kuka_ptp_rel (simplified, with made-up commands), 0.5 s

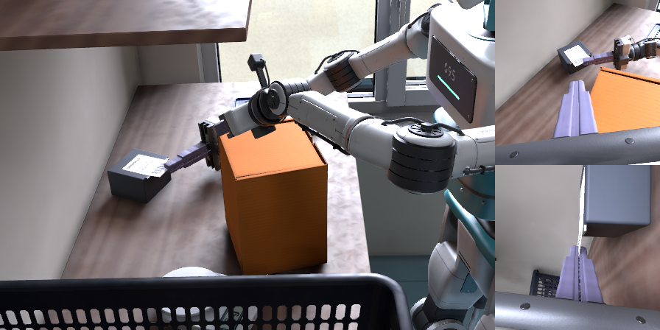R joints 43 42 -63 31 13 53 -34, 684 -384 80, 86 52 -4, -8 7 -99, 0. L joints 103 22 -99 91 -89 32 14, 572 -117 319, 40 -72 -57, -87 -49 1, 0. Torso joints 399. Base. Camera 693 1160 1045, -11 -84 -54, -98 17 -6

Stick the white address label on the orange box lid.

R: PTP_REL {A1 -3.62, A2 16.90, A3 0.26, A4 30.73, A5 6.54, A6 -13.47, A7 -0.52}
R: GRIP(0.0)
L: PTP_REL {A1 -0.05, A2 -0.09, A3 0.10, A4 -0.26, A5 0.30, A6 0.11, A7 -0.33}
L: GRIP(0.1)
SET_torso({t1 -0.8})
